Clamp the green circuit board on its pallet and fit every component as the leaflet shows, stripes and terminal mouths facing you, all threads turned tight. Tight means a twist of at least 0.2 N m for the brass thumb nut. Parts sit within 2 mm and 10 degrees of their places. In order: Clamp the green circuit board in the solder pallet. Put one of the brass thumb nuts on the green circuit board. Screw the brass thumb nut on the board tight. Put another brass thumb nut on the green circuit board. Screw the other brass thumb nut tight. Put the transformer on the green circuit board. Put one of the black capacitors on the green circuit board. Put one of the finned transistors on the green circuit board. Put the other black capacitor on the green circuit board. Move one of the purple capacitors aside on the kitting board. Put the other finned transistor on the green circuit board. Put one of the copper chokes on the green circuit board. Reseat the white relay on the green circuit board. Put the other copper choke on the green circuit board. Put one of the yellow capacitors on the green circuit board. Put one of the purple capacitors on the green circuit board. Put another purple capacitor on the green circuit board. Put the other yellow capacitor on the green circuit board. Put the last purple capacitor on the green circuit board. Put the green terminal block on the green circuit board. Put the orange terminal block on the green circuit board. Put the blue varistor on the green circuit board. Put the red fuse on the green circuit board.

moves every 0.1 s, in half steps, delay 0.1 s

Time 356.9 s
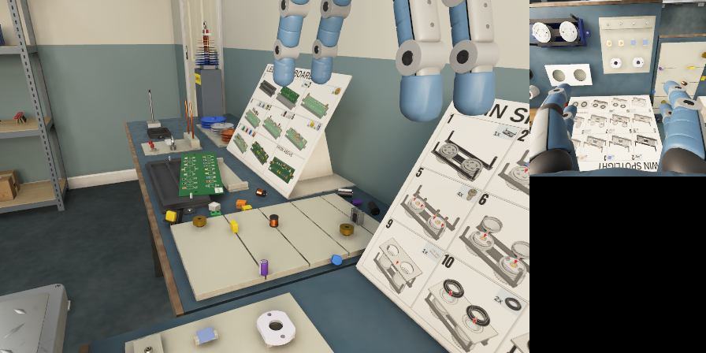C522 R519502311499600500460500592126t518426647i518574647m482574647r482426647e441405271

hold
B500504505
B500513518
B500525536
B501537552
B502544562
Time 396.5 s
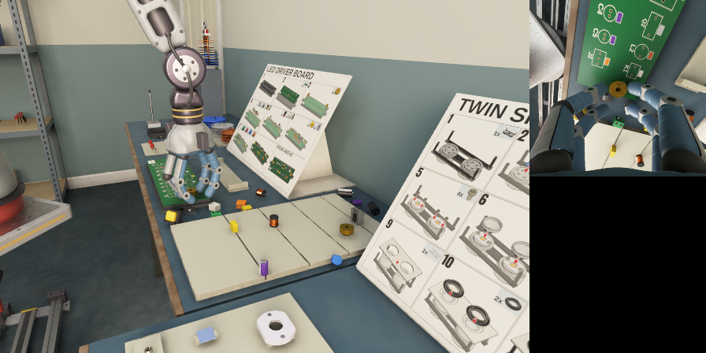C522 R467571419500600499555500583028t518478647i518522647m482522647r482479647e421427405

R505500517498388501500
R501500518500388500500
R496500516500388500500
R494500516498388501500
R492500515498386501500
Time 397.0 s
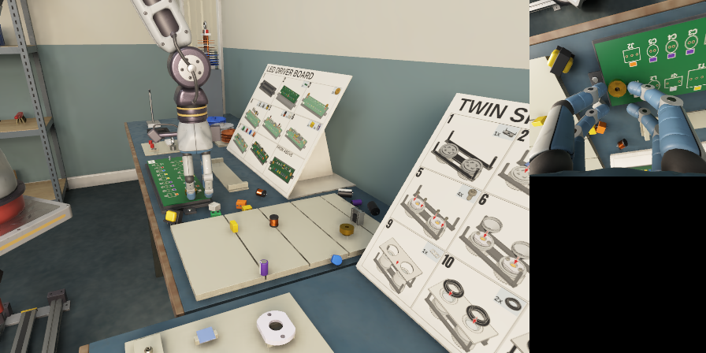C522 R467571423501600500458501591028t518478647i518522647m482522647r482479647e420427407

R489500512500386500500
R486500508501388502500
R483500507498388501500
R483500505498396501500
R488500503500434500500
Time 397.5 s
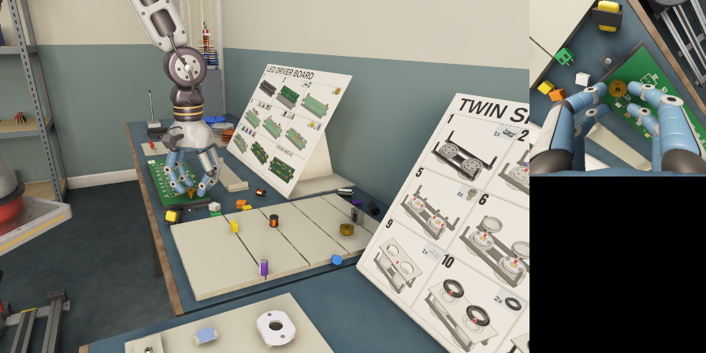C522 R463571426500600499401500511028t518478647i518522647m482522647r482479647e419427409

R498500501500474500500
hold
hold
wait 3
R501500502
hold
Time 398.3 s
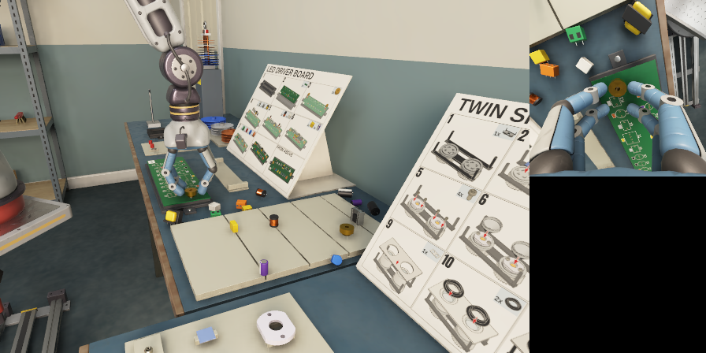C522 R463571426500600499400500491028t518478647i518522647m482522647r482479647e418427409

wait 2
Rt500504500i500496500m500496500r500503500
Rt500506500i500494500m500495500r500505500
Rm500495500r500505500
Rt500502499i500496499m500496499r500503499
Rt500506497i500490496m500492497r500507497
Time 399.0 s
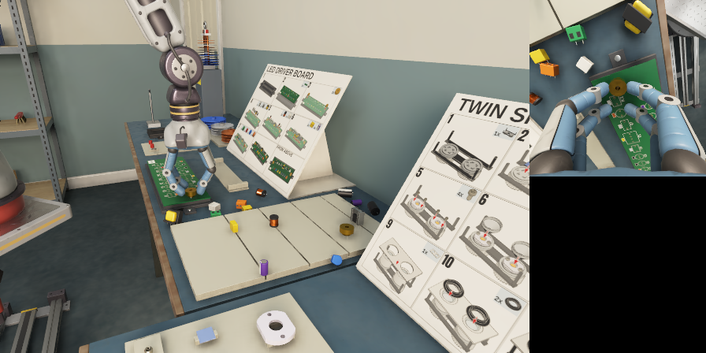C522 R463571426500600499400500491022t518481647i518520647m482516647r482484646e418427409

Rt500510495i500484493m500488494r500512494
R504500499500526500500i500485494r500510496
R512500497500574500500t500511496i500484494m500492497r500508497
R517498495502608499500m500496499r500504499
R516498491502618499500
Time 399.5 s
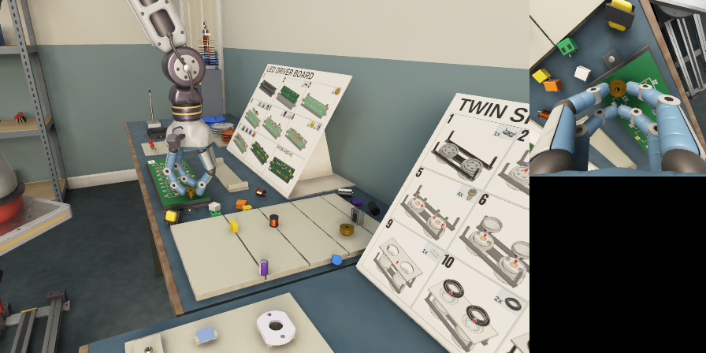C522 R464571426500600499403500525020t518482646i518518646m482506642r482493642e419427409

R513500488500620500500
R511500487501620502500
R508500483501620502500
R503500480500620500500
R499500482500620500500
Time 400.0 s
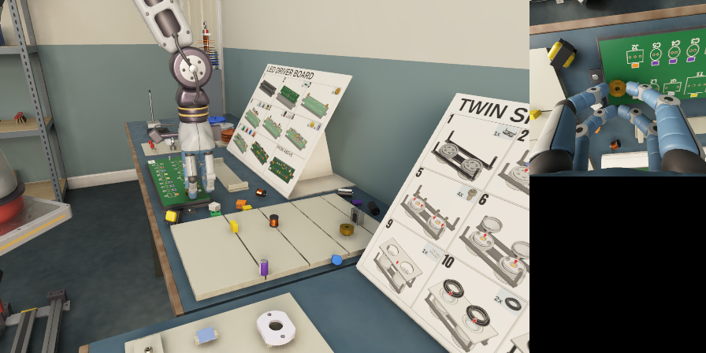C522 R467571423499600500478500597020t518482646i518518646m482506642r482493642e421428407

R495500483502620499500
R491500484502620499500
R487498485500620500500
R484500488500620500500
R483500492502620499500
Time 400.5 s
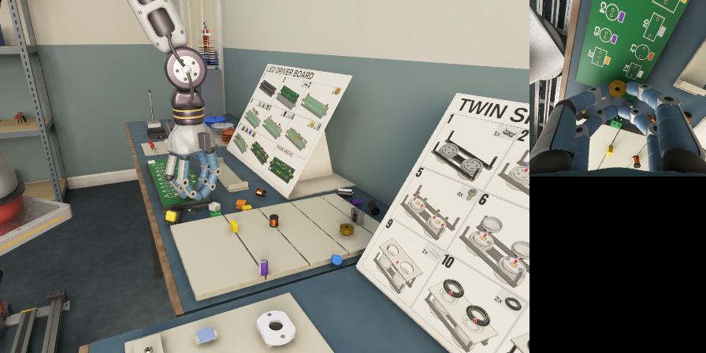C522 R465572418500600500583500556020t518482646i518518646m482506642r482493642e420427404

R482500497502620499500
R482500501502620501500
R481500505501620502500
R482500509500622500500
R485500513500620500500
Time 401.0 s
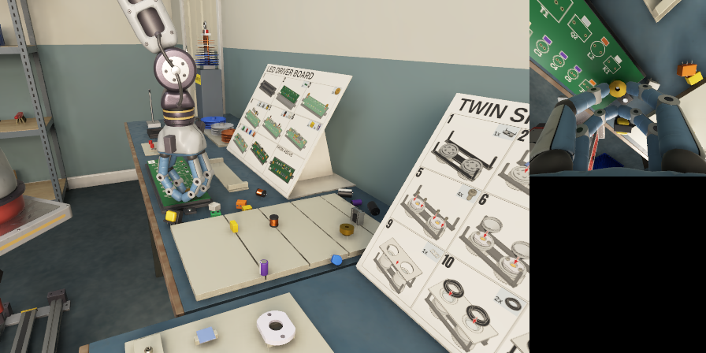C522 R461572418500600500587500451020t518482646i518518646m482506642r482493642e418426404

R488498516502620499500
R491500519502620499500
R495500520501620498500
R500500521500620500500
R504498520500620500500
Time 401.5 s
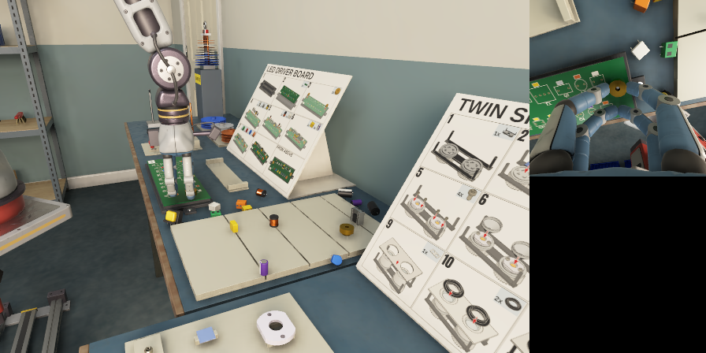C522 R458572422500600500497500400020t518483646i518519647m482506642r482493642e416425407

R507500519502620499500
R511500518502620499500
R510500512500594500500
R506500507500548500500
hold
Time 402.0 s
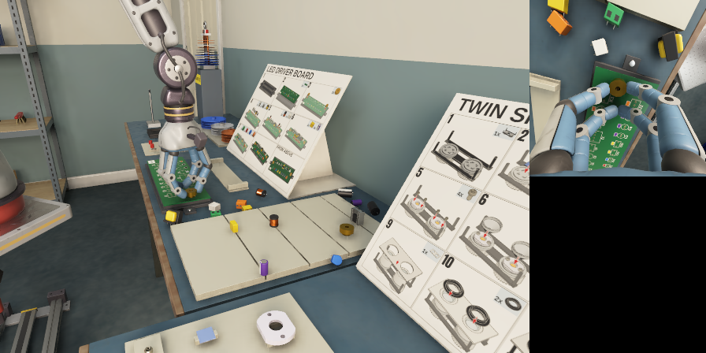C522 R460572425500600500422500438020t518483646i518519647m482506642r482493642e417426408

hold
Rt501508498i499487496m500497499r500503499
Rt500503499i500496499m500499500r500501500
Rt500499500i500501500m500501500r500499500
hold
Rt500499500m500501500r500499500
Rt500499500i500500499m500501500r500499500
Rt500497500i500502500m500503500r500497500
hold
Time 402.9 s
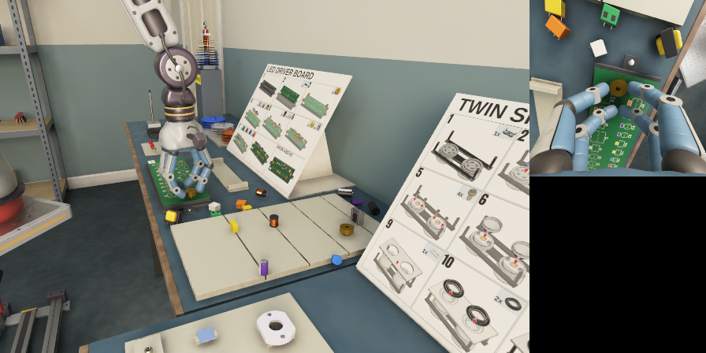C522 R460572425500600500422500438025t518480647i518522647m482508643r482491643e417426408

Rt500499500i500502500
Ri500501500m500507502r500494502
R499500498500492500500i500499500m500509503r500492503
R494500493500452500500m500509503r500491503
R490500488500408500500t500499500m500506502
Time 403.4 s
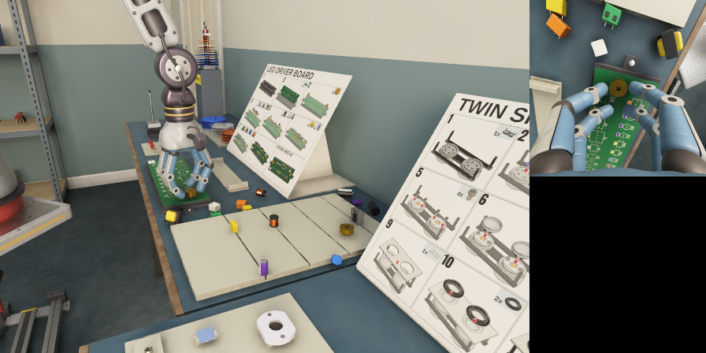C522 R460572425500600500431500428027t518479647i518522647m482518645r482483645e417426408

R492500486500384500500r500496501
R493500483498380499500m500502501
R497500482498380499500
R503498480500380500500
R507500481500380500500
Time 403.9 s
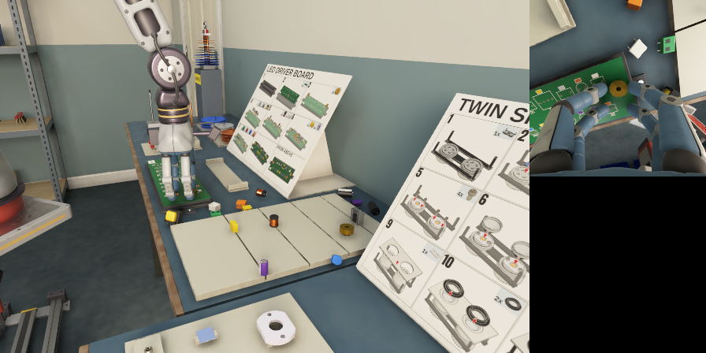C522 R459572420500600500531500405028t518478647i518522647m482521647r482479646e417425406

R510500485498380501500
R513500488498380501500
R516500489498380501500
R517500493500380500500
R518500497500380500500
